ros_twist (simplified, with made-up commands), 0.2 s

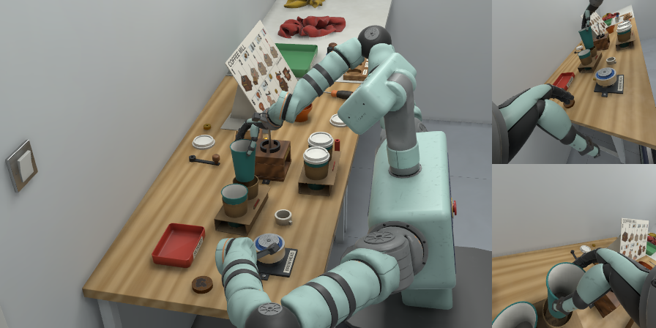R 499 -370 209, 41 28 -86, 56 -83 0, 69, tips 13 0 104, 18 80 105, 3 83 105. L 386 115 162, -24 -24 -94, -71 71 0, 81, tips 12 11 103, 18 -89 104, 3 -90 105. Base. Camera 72 1201 1182, 22 -81 -54, -97 -22 -6

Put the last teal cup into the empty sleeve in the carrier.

right_twist: {linear: {x: -0.003, y: 0.001, z: -0.111}, angular: {x: 0.00, y: 0.00, z: 0.00}}
right_gripper: {position: 0.065}
right_thumb: {thumb_x: 0.000, thumb_y: 0.000, thumb_z: 0.000}
right_index: {index_x: 0.000, index_y: 0.000, index_z: 0.000}
right_middle: {middle_x: 0.000, middle_y: 0.000, middle_z: 0.000}
left_twist: {linear: {x: 0.000, y: 0.000, z: 0.000}, angular: {x: 0.00, y: 0.00, z: 0.00}}
left_gripper: {position: 0.081}
left_thumb: {thumb_x: 0.000, thumb_y: 0.000, thumb_z: 0.000}
left_index: {index_x: 0.000, index_y: 0.000, index_z: 0.000}
left_middle: {middle_x: 0.000, middle_y: 0.000, middle_z: 0.000}
cmd_vel: {linear: {x: 0.000, y: 0.000}, angular: {z: 0.00}}
